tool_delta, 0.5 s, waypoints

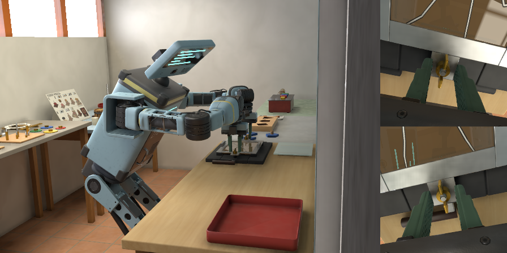R 182 477 1857, 0 100 2, 95 0 -30, 30. L 266 480 2130, 0 100 0, -96 0 29, 30. Base. Camera 533, -1 19 98, 100 4 0

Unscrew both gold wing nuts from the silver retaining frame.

R501500500500500500470 L500500501500500501470 B500500500
